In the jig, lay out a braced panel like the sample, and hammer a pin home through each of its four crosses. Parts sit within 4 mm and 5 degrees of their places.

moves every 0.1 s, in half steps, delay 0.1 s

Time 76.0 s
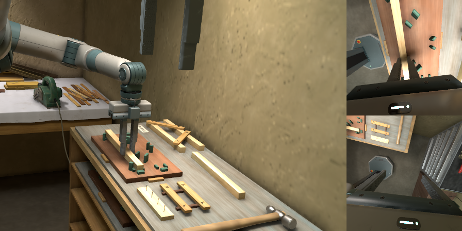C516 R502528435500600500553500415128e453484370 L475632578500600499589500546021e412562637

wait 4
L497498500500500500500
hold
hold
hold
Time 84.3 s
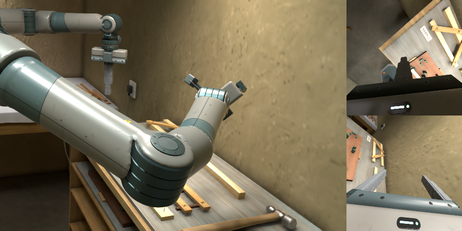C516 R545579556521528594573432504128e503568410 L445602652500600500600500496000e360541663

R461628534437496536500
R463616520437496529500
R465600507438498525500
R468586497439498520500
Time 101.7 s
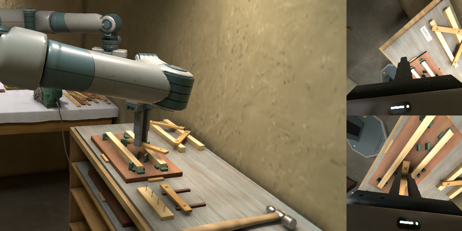C516 R483625587500600499553501585021e503555505 L445602652500600500600500496000e360541663

R412500607503468500500
R419502597503472500500
R431504583503476500500
R453508555501484498500
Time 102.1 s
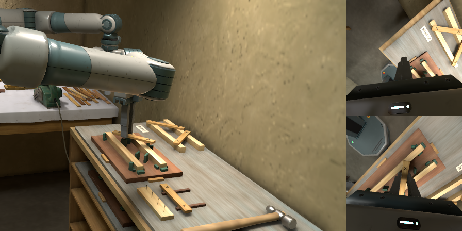C516 R469625605500600499537501593021e491554523 L445602652500600500600500496000e360541663

R475510529
R490508507
R497504500
hold
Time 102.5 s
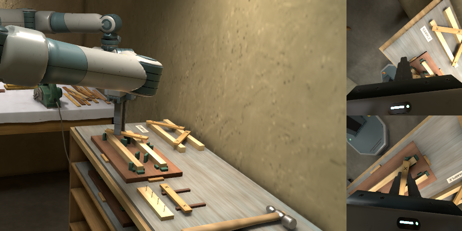C516 R463627612500600499531501595021e485555530 L445602652500600500600500496000e360541663

hold
hold
hold
hold
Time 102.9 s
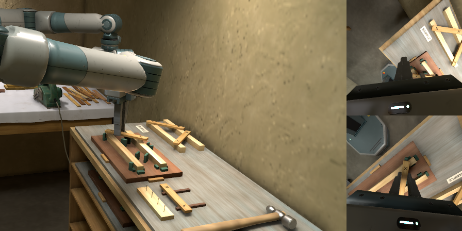C516 R463627612500600499531500595021e484555530 L445602652500600500600500496000e360541663

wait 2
R499504494500498500500
R499510494500496500500
R499516494
R499516494
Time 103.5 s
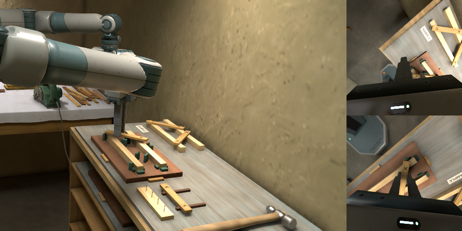C516 R463628612500600499530501595021e484556530 L445602652500600500600500496000e360541663

hold
hold
hold
hold
hold
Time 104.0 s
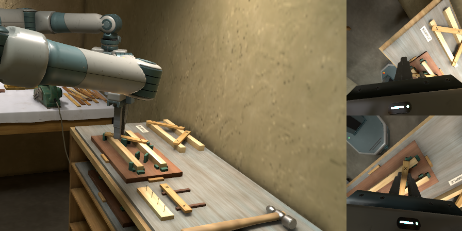C516 R463630612500600499529500596021e484557529 L445602652500600500600500496000e360541663

R500498497500500500510
hold
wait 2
R498492496
R498480496
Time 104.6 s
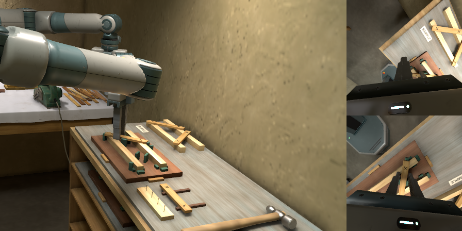C516 R463630612500600499529501596031e484557529 L445602652500600500600500496000e360541663

R505464486500504500505
R516450467500508500500e529472477
R533452440500516500500e552474448
R552466410500524500500e570484422
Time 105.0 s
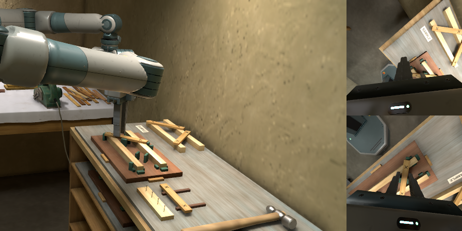C516 R464626610500600499531501595031e486555528 L445602652500600500600500496000e360541663

R563484388500530500500
R569494375499532502500
R571496373499532502500
R569498372499532502500
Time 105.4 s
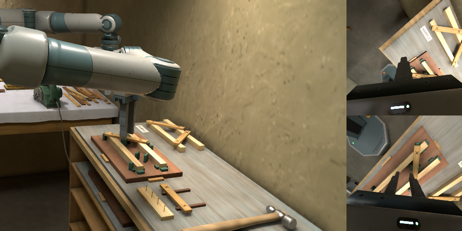C516 R473622595501600500544500590036e498553514 L445602652500600500600500496000e360541663

R569498372500534500500
R570498371500534500500e553502374
R570498371498534499500e546500373
R572498372497534500500e540496371
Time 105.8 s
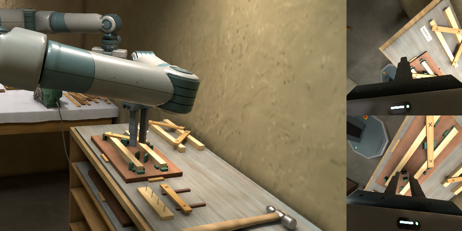C516 R484622575500600500560500580036e509555493 L445602652500600500600500496000e360541663

R570498371497534500500
R572498372499534502500
R570498371500532500500
R570498371500532500500
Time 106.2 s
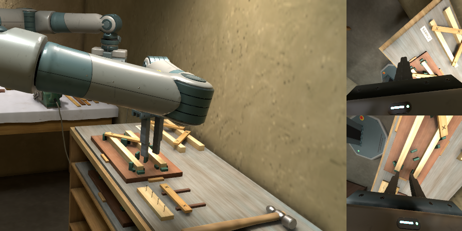C516 R496622555500600500574500568036e515554472 L445602652500600500600500496000e360541663

R568502374498532499500
R568508377497532500500
R557524396497528500500
R540544427500520500500e493510431
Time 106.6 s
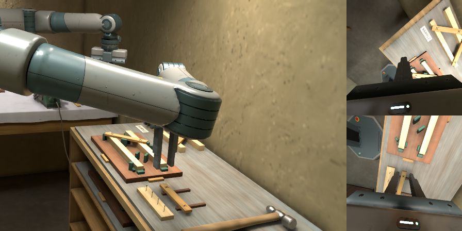C516 R507623535500600500585500553036e516554451 L445602652500600500600500496000e360541663

R522554459e493518465
R510550480
R503534492
R500518497
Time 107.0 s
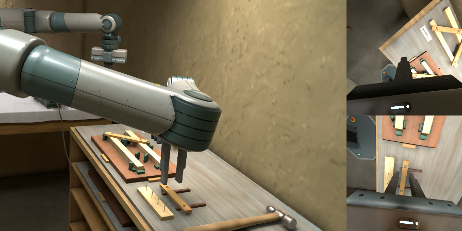C516 R512630526500600500589500546036e515556442 L445602652500600500600500496000e360541663

hold
hold
hold
hold
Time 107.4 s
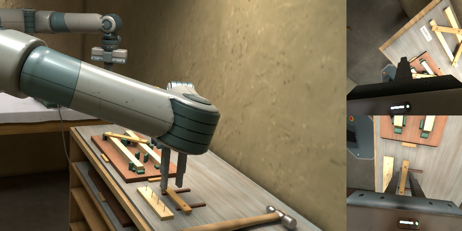C516 R512633526500600500589500546036e515557441 L445602652500600500600500496000e360541663

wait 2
R500502497
R500508497
R500518497
R500526497
R500526497
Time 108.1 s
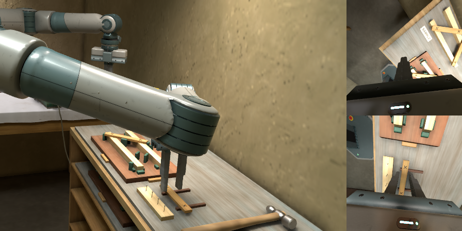C516 R512634526500600500589500546036e515558441 L445602652500600500600500496000e360541663

R500520497
hold
hold
hold
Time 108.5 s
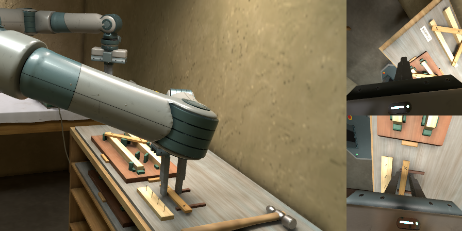C516 R513638526500600500589500546036e514560441 L445602652500600500600500496000e360541663

R498500499
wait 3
R498498499500500500464
hold
hold
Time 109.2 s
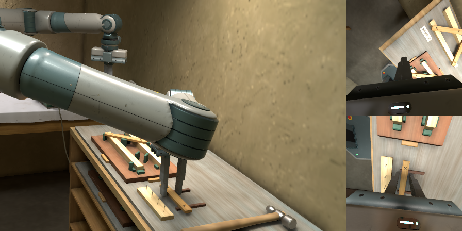C516 R513638526500600500589500546030e514560441 L445602652500600500600500496000e360541663

hold
R498496499
R498486499
R498472499
R496446502500502500500
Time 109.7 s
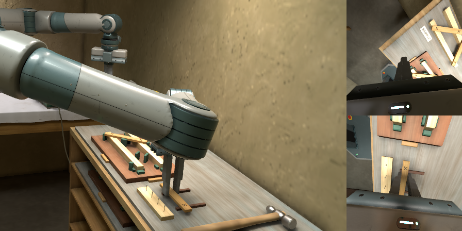C516 R512637526500600500589500546021e514560442 L445602652500600500600500496000e360541663

R492426511500506500500
R479428544500518500500
R466446579500532500500
R454472605500542500500
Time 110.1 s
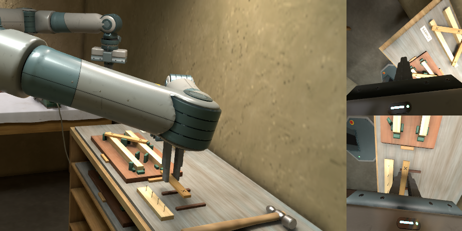C516 R511627530500600500591500541021e515556443 L445602652500600500600500496000e360541663

R451486617498546499500e498508626
R448496620500548500500e491510633
R448498620500548500500
R447498619501548498500
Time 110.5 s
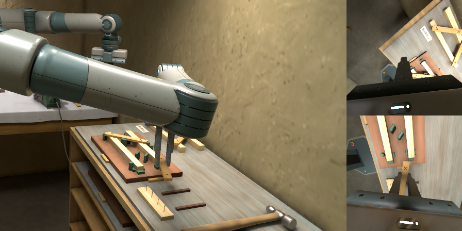C516 R504625548500600499599500517021e515557462 L445602652500600500600500496000e360541663

R447498619503548500500
R446498621503548500500
R447500619503548500500
R452502608501544498500
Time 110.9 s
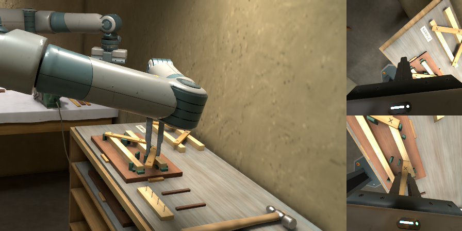C516 R495625568500600499600500490021e512559482 L445602652500600500600500496000e360541663

R459506591501538498500
R471508561501526498500e471504565
R485510531
R495508511
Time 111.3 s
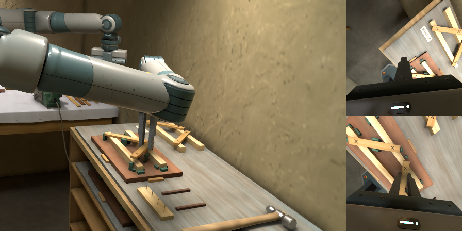C516 R489626582500600499596499471021e505561498 L445602652500600500600500496000e360541663

hold
hold
hold
hold
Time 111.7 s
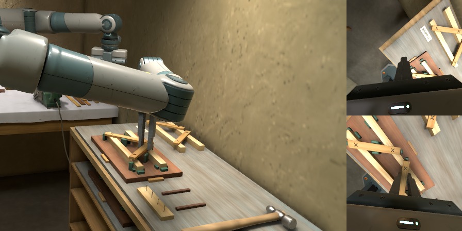C516 R489627583500600500595499469021e505561499 L445602652500600500600500496000e360541663

hold
hold
R501504496
R501512496
R500516497
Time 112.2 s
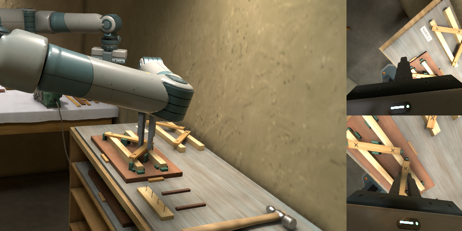C516 R489627583500600499595499470021e504561500 L445602652500600500600500496000e360541663

R500516497
hold
R500506497
hold
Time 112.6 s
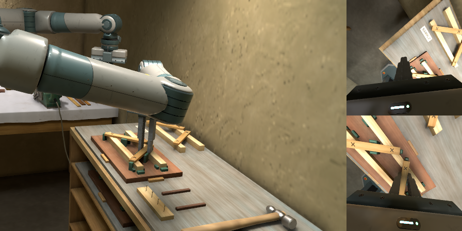C516 R489630583501600499595499470021e504562499 L445602652500600500600500496000e360541663

hold
hold
R500498497500500500510
hold
hold
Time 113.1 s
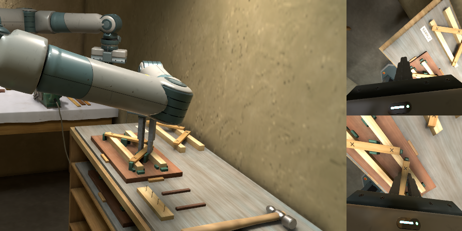C516 R489630583500600499595499470030e504562499 L445602652500600500600500496000e360541663

hold
R500496497
R500486497
R499472494500498500483
R501452474500490500500
R504442449500482500500
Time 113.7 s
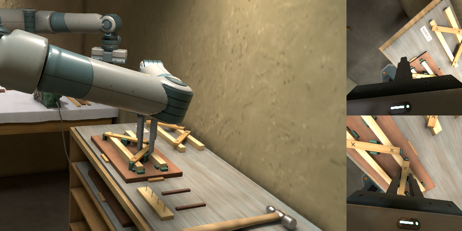C516 R489629583500600499595499470021e504562499 L445602652500600500600500496000e360541663

R509446415500470500500
R511460388500460503500
R513472372499452502490
R516478364499450502500e537482379
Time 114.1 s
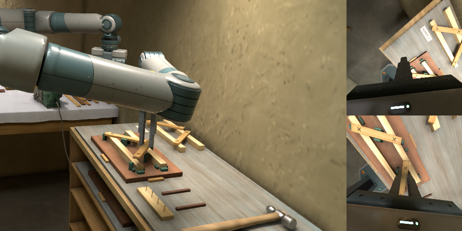C516 R490621573501600500599499483021e509558490 L445602652500600500600500496000e360541663

R514480363499448502500e531480377
R514482363499448502500e525480375
R514482363499448502500e519478374
R514484363497448500500e513484369
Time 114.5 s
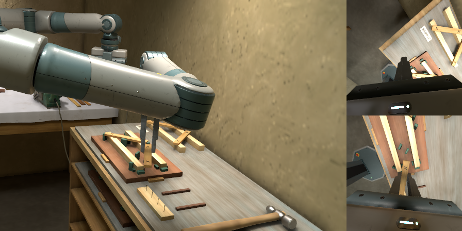C516 R493618552500600500599500511021e515555469 L445602652500600500600500496000e360541663

R515496366497450500500e505488373
R512514376499454502500
R508542410499468502500
R504562446500480500500
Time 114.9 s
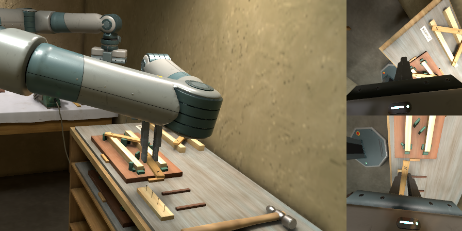C516 R495617531500600500592500538021e516553449 L445602652500600500600500496000e360541663

R501560474
R500548490
hold
R500514497
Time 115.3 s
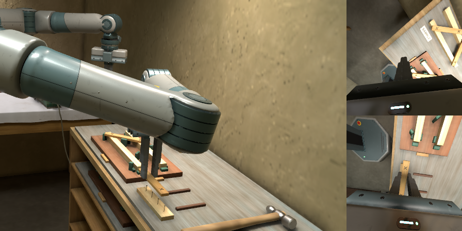C516 R496626524500600500589500546021e515557441 L445602652500600500600500496000e360541663

hold
R498500499
hold
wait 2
R498486499
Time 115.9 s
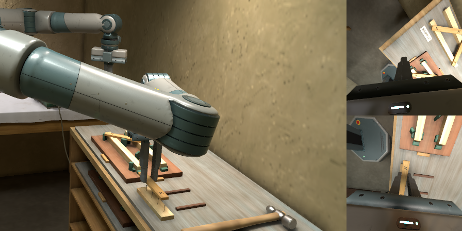C516 R496628524500600500589500546021e515558441 L445602652500600500600500496000e360541663

R498476506500504500500
R494472535500514500500
R490478566500526500500
R486486598500538500500
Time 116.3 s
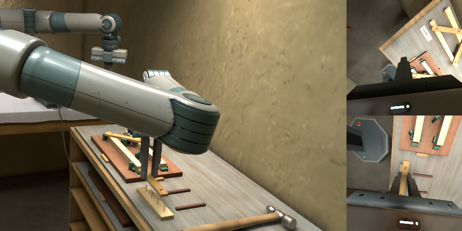C516 R496625526500600500590500544021e515557443 L445602652500600500600500496000e360541663

R485492617500544500500
R483496628500548500500e492508635
R481498629501550498500
R481498629501550498500
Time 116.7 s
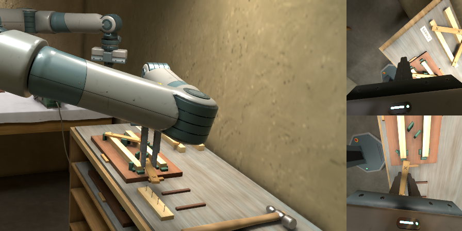C516 R494624543499600499597501523021e515559461 L445602652500600500600500496000e360541663

R481498629501550498500
R481498629501550498500
R483498628501550498500
R484502619501546498500
